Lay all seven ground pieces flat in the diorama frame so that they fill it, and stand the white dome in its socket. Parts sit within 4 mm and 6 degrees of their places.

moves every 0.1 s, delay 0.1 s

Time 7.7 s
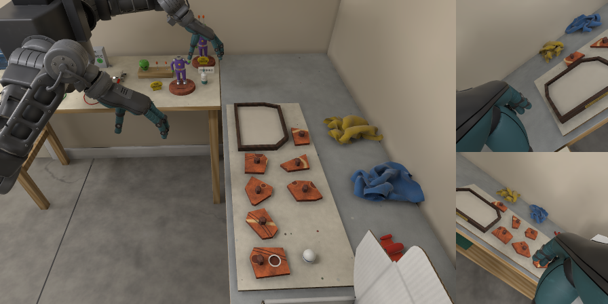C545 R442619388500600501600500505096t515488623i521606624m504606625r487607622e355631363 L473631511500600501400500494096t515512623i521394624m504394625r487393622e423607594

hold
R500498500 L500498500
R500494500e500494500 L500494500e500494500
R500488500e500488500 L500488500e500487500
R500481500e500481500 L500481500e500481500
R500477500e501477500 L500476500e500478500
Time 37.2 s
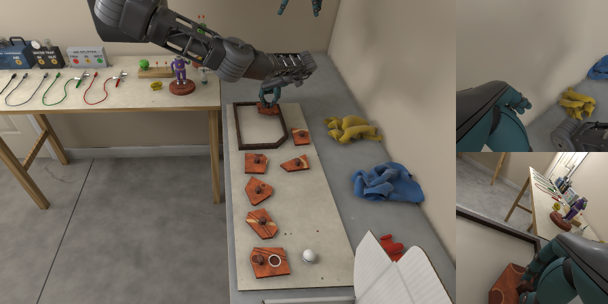C545 R537676498494600500404494528008t516531624i525556625m506552625r490543556e499601444 L553586502500600501400500505096t515512623i521394624m504394625r487393622e512562590

hold
hold
hold
hold
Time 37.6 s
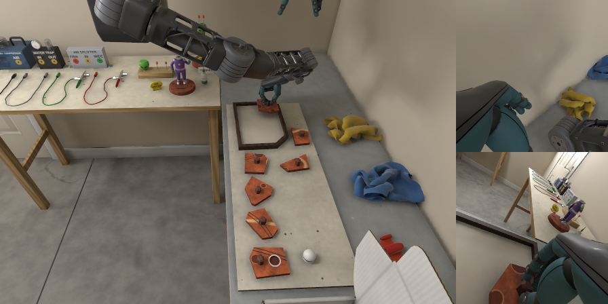C545 R537673498494600500404494528008t516531624i525556625m506551625r490543556e500600442 L553586502500600501400500505096t515512623i521394624m504394625r487393622e512562590

R499500497500500499500
R499501495501501498500
R499502495
R500502498
R500502501
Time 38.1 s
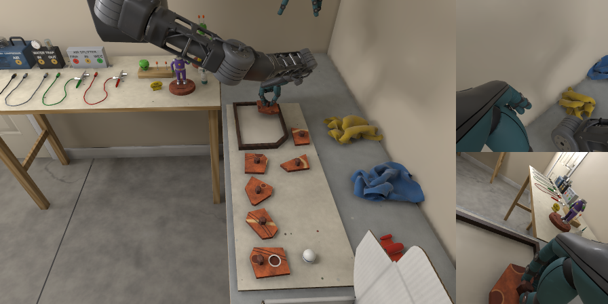C545 R537674497496600501404495529008t516531624i525556625m506551625r490543556e499601439 L553586502500600501400500505096t515512623i521394624m504394625r487393622e512562590

R500503500
R500505500
R500506500
R501505501
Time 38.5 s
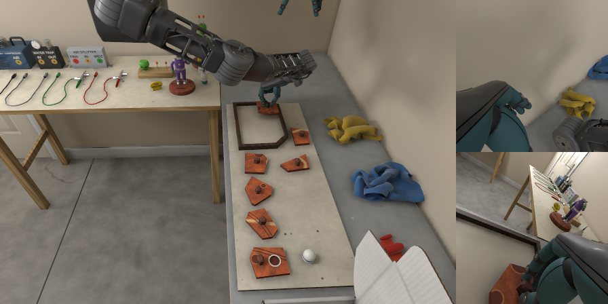C545 R537675497496600501404495529008t516531624i525556625m506551625r490543556e499601440 L553586502500600501400500505096t515512623i521394624m504394625r487393622e512562590

R501503501
R502502502
R502502502
R501502501
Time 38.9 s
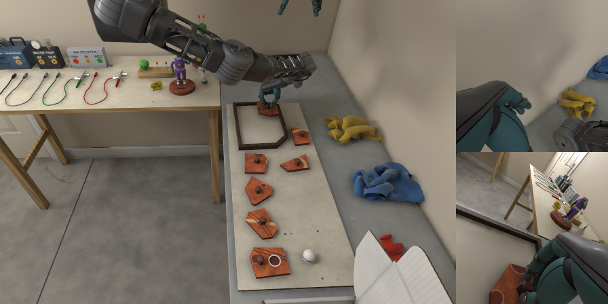C545 R537677497495600501404495529008t516531624i525556625m506551625r490543556e499602442 L553586502500600501400500505096t515512623i521394624m504394625r487393622e512562590

R500503500
hold
hold
hold
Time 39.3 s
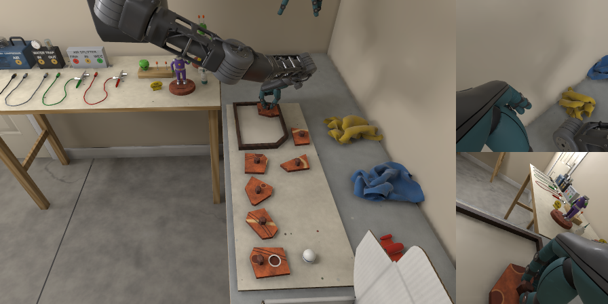C545 R537678498495600501404495529008t516531624i525556625m506551625r490543556e499602443 L553586502500600501400500505096t515512623i521394624m504394625r487393622e512562590

hold
Rt500506498i498494498m500499499
Rt500501500i500499500m500499500
Rt500498500i500502500m500502500
Rt500496500i500504500m500505500
Rt500496500i500505500m500505500
Ri500505500m500505500
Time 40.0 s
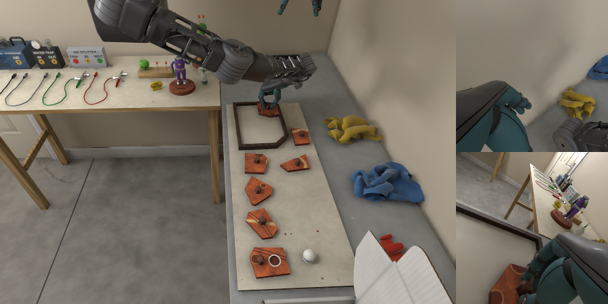C545 R537678498495600501404495529015t516528624i525559626m506555625r490543556e499602443 L553586502500600501400500505096t515512623i521394624m504394625r487393622e512562590

Rt500502500m500508500r500498504
Ri499502500r500497506
R500497500t499494500i499510500m500514501r500497507
R500492500r500499506
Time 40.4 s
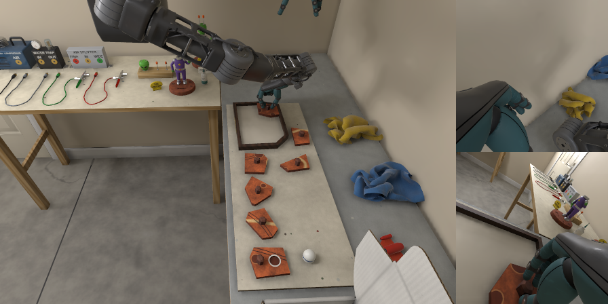C545 R537678498496600501404495529021t516528624i524564626m506563625r490541561e499602443 L553586502500600501400500505096t515512623i521394624m504394625r487393622e512562590

R501482500m500507500
R501471498500501500500
R504468487500508500500
R508475468499518500500r500500501e497491453
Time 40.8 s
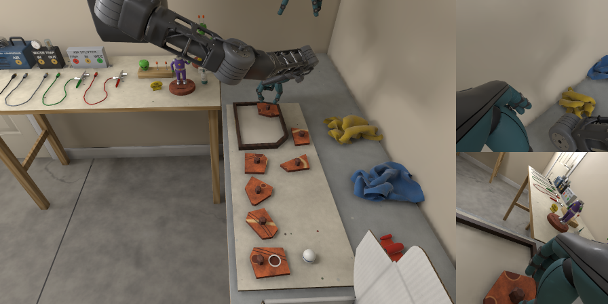C545 R537669497496600501405496530037t515521624i524573626m506572625r490540565e500600439 L553586502500600501400500505096t515512623i521394624m504394625r487393622e512562590

R512487450499527500500e490495442
R514498441499532500500e482499440
R514504439500534499500e476501442
R514506438500535499500e473500446
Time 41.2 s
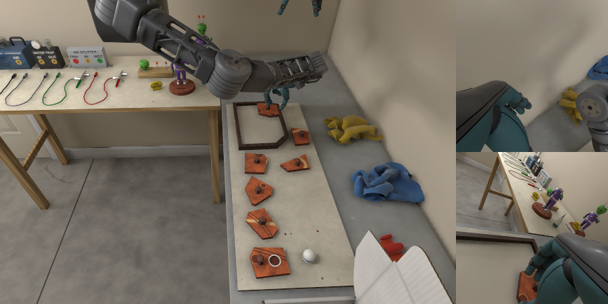C545 R543665478497600501423497563038t515520624i524573626m506572625r490540566e496598418 L553586502500600500400500505096t515512623i521394624m504394625r487393622e512562590

R515505437499535499500e472498452
R515506437499534500500e471497458
R515505438499534499500
R515506438499535499500
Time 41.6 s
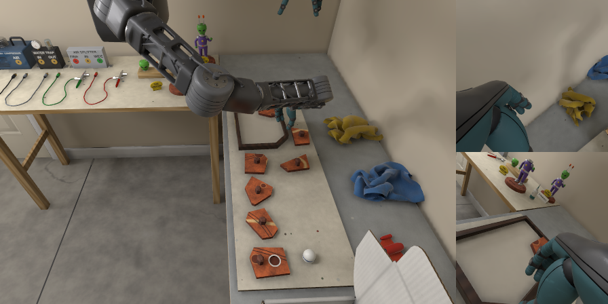C545 R549667453499600501461498592038t515520624i524573626m506572625r490540566e485597398 L553586502500600500400500505096t515512623i521394624m504394625r487393622e512562590

R515506438499534500500
R515506440499533500500
R513504448499529499500e482494481
R509503462499521499500
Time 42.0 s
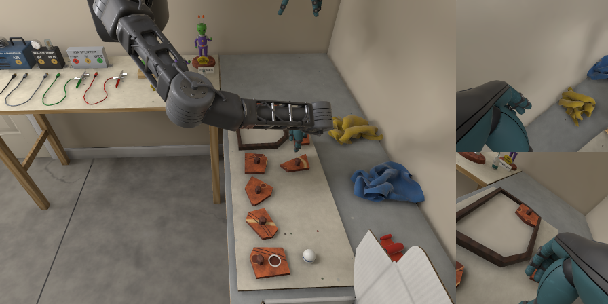C545 R555669428499600500507500600038t515520624i524573626m506572625r490540566e475596387 L553586502500600501400500505096t515512623i521394624m504394625r487393622e512562590

R506502479499512500500
R503501492500505500500
hold
hold
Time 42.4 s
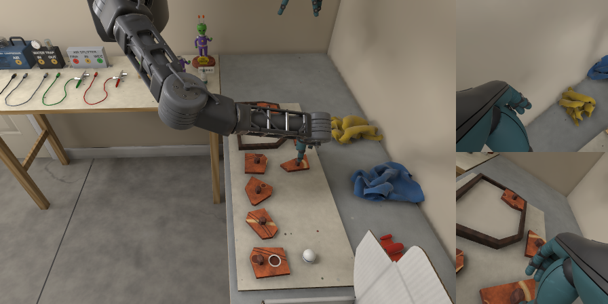C545 R557670420500600500523500597038t515520624i524573626m506572625r490540566e471595384 L553586502500600501400500505096t515512623i521394624m504394625r487393622e512562590

hold
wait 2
R499506501
R499512501t500501500i500499500
R499518501t501505499i500497499m500498499r500500499
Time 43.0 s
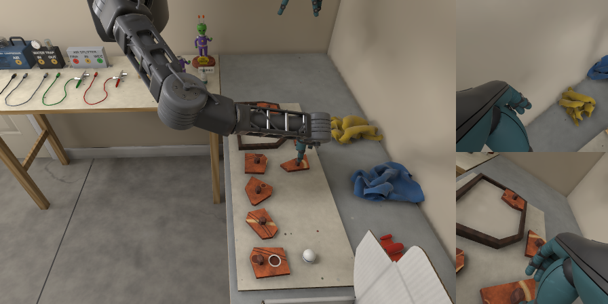C545 R557670420500600500522500597038t515520624i524573626m506572625r490540566e471595384 L553586502500600501400500505096t515512623i521394624m504394625r487393622e512562590

R500520501499499499500t500505500i500495500m500495500r501500500
R500518501t500504500i500495500
R500514500t500503500i500496500m500496500
R500508500t500504500i500495500m500495500
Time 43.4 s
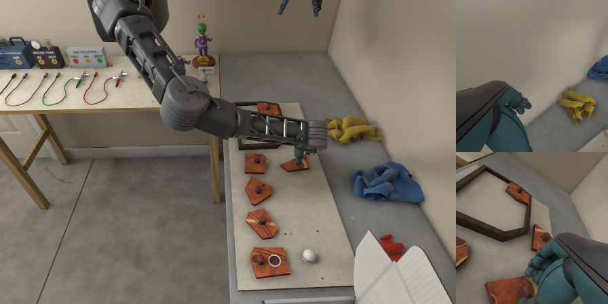C545 R557678421500600499522501598029t515525624i524568625m506568625r491540566e472598386 L553586502500600501400500505096t515512623i521394624m504394625r487393622e512562589

R500503500i500495500r499500500
Rt500503500i500495500m500496500
Rt500504500i500495500m500495500
Rt500504500i500495500
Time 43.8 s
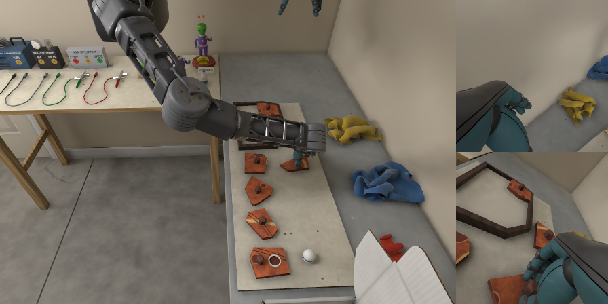C545 R557680421500600499522501598020t515529624i524563625m506563625r490540566e472599387 L553586502500600501400500505096t515512623i521394624m504394625r487393622e512562589

Rt500499500i500499500m500495500
Rm500498500
Rt501507498i499496499m500498499r500500499
Rt501513497i499494498m500497498r500500497
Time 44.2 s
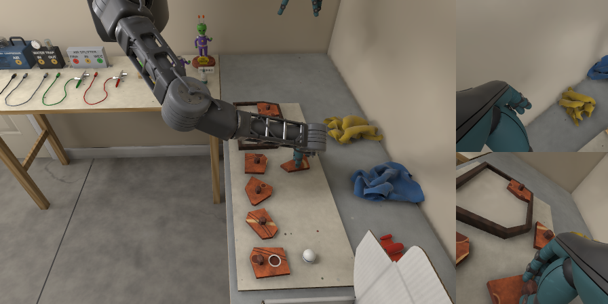C545 R557680421500600499522501598017t515528625i524560626m506559626r490540566e472599387 L553586502500600501400500505096t515512623i521394624m504394625r487393622e512562590

Rt501510498i499495499m500498499
Rt501510498m500497499r500500497
Rt501510497i499494498m500496498r500500497
Rt501511497i499493498m500495498
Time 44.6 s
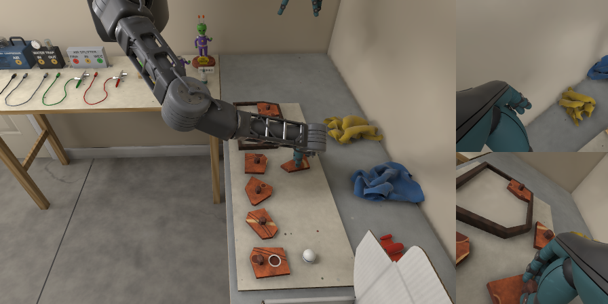C545 R557680420500600499522501598014t515531624i524560626m506559625r490540563e472599387 L553586502500600501400500505096t515512623i521394624m504394625r487393622e512562590

R500499500r500501497
R500490500t501512497r500501497
R500481500
R501475500r500501497
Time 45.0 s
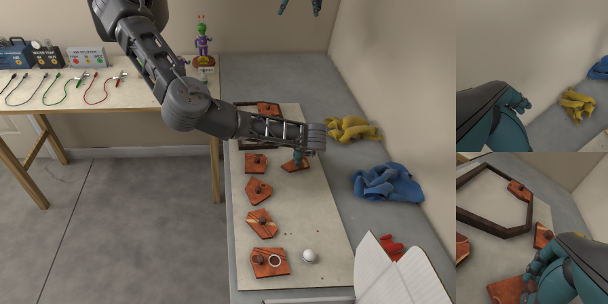C545 R557679421500600499522501598013t515531624i524559626m506559625r490541559e472599386 L553586502500600501400500505096t515512623i521394624m504394625r487393622e512562590

R500476500t501511497i499495498m500493497
R500484500t501512496m499492496r500501498
Rr500501499e501494497
Rt502513496
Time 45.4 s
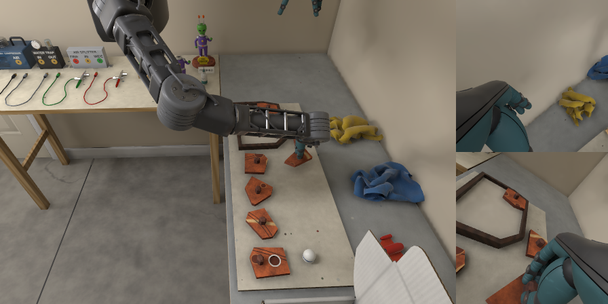C545 R557670420501600499522501598010t515533624i523556625m506559625r490542556e470595383 L553586502500600501400500505096t515512623i521394624m504394625r487393622e512562590

Rm500492497r500501500
hold
R500494502501502500500
R499484505501506500500
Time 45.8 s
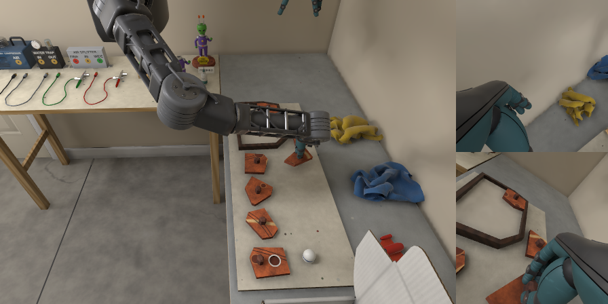C545 R557670420500600499522501598010t515533624i523556625m506559625r490543556e471594383 L553586502500600501400500505096t515512623i521394624m504394625r487393622e512562589

R497480511500515500500
R495485520500526500500
R493493527500533500500
R492496529501534500500
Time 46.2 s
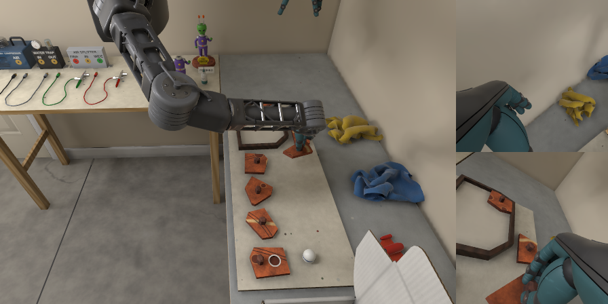C545 R556664425500600499540501591010t516533624i523556625m506559625r490543556e466591378 L553586502500600501400500505096t515512623i521394624m504394625r487393622e512562589

R493497527501532500500t500512496
R493498526501531500500e491501496
R493500527501531500500e491516502
R493500528501532500500e491530509
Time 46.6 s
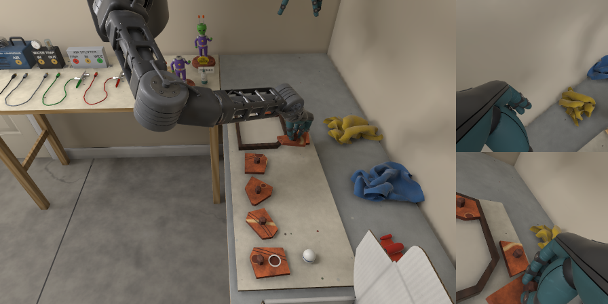C545 R553663435500600499576501565010t515533624i523556625m506559625r490543556e461589375 L553586502500600501400500505096t515512623i521394624m504394625r487393622e512562590

R493500528500533500500e491541516
R494499529499537499500e494549526
R493500533499544499500e502552537
R492499538499550499500e513550548
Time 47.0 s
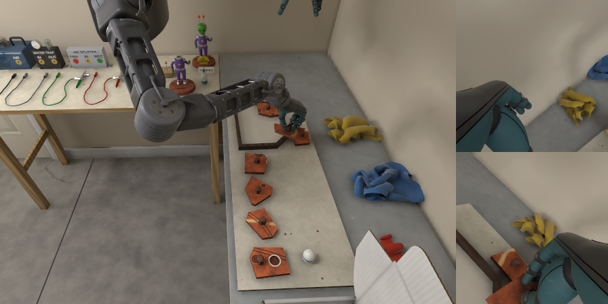C545 R550663447500600499597500524010t515533624i523556625m506559625r490543556e458604381 L553586502500600501400500505096t515512623i521394624m504394625r487393622e512562589

R491499540499552499500e522545558
R491500541499552500500e526540568
R491502541499551500500e527533575
R492509538498546500500e522525572
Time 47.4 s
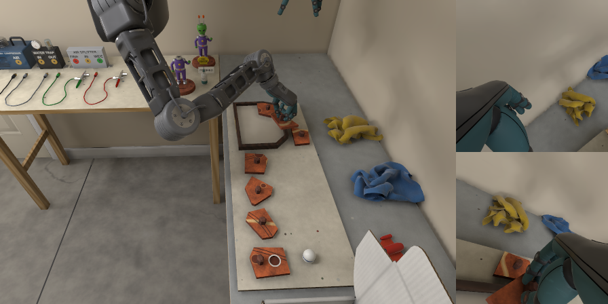C545 R546663462501600500590499456010t515533624i523556625m506559625r490543556e464622402 L553586502500600501400500505096t515512623i521394624m504394625r487393622e512562589

R493520529498534501500
R495527517498521501500
R497524507
R499515502
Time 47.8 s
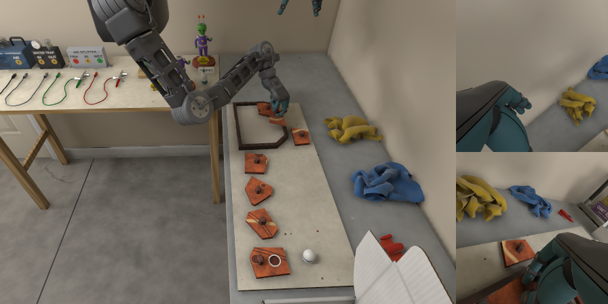C545 R543669474500600498558499418010t515533624i523556625m506559625r490543556e469630425 L553586502500600501400500505096t515512623i521394624m504394625r487393622e512562589

R500506500500500500500
hold
hold
hold
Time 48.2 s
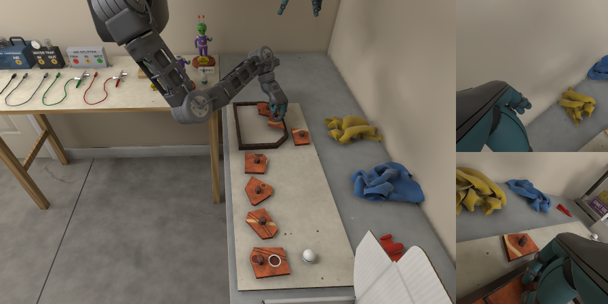C545 R543673474500600498556498417010t515533624i523556625m506559625r490543556e469631427 L553586502500600501400500505096t515512623i521394624m504394625r487393622e512562589

R502501499499501501500m500491496
R503503498498501501500
R502503499498501501500
R500503499
R500502500
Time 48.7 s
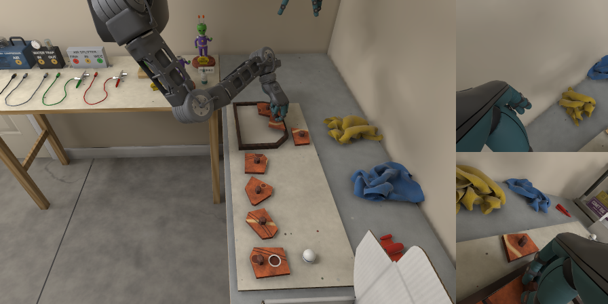C545 R543674474498600496555497416010t515533624i523556625m507559625r490543556e470631428 L553586502500600501400500505096t515512623i521394624m504394625r487393622e512562589

R500503500
R500504500
R500506501
R501505501
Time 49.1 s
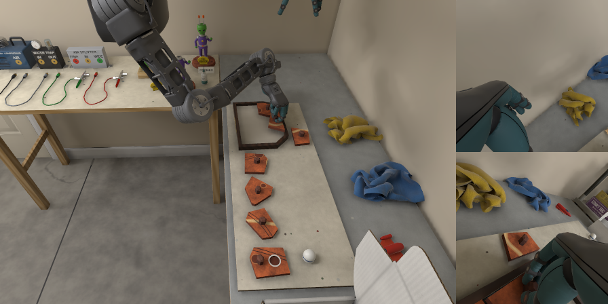C545 R543675473498600495555497416010t515533624i523556625m507559625r490543556e469631428 L553586502500600501400500505096t515512623i521394624m504394625r487393622e512562589

R501503502
R502502501
R502502501
R501502501
